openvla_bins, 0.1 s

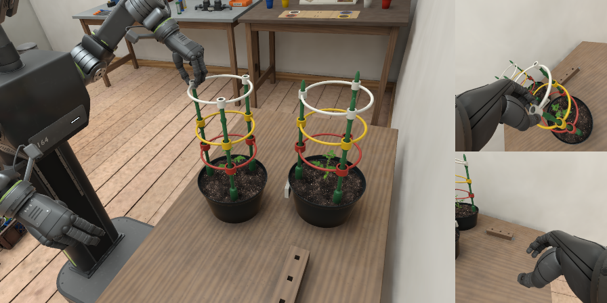R -259 145 566, 37 50 78, 77 31 -56, 39, tips 12 13 105, 20 65 106, 5 65 105, -8 34 55, -18 32 50. L -87 -175 753, 14 78 61, -87 -19 45, 12, tips 13 -27 104, 20 -52 105, 5 -50 105, -9 -36 47, -18 -36 43. Base. Camera 737, -11 -78 -62

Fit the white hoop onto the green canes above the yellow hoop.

128 128 128 128 128 128 123 128 128 128 128 128 128 128 128 128 128 128 128 128 128 128 128 131 130 129 129 127 0 128 128 128 128 128 128 128 128 128 128 128 128 128 128 128 128 128 128
